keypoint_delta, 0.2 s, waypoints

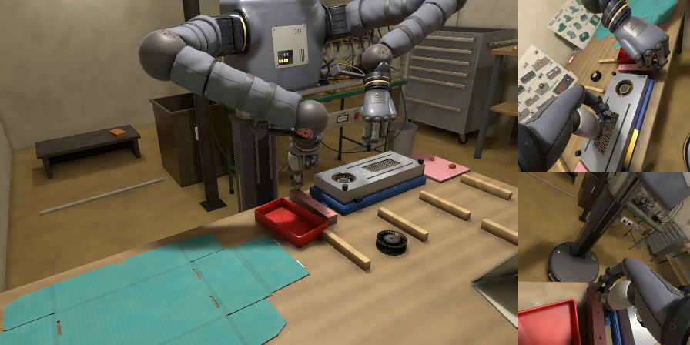R 76 420 823, 0 100 0, 0 0 100, 4, tips 15 37 124, 25 57 126, 6 54 125, -10 43 56, -22 41 51. L 262 355 888, 0 100 0, 17 0 99, 4, tips 15 -35 124, 24 -54 126, 7 -53 126, -10 -43 56, -22 -42 51. Base. Camera 468, -2 43 90, 100 4 0

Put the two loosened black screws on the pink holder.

R500501500500500504500500495t501509497i498495498m500496498r500499500l500500500 L500500500499500495501500504t500491497i498505498m500505497r500501500l500500500 B500500500
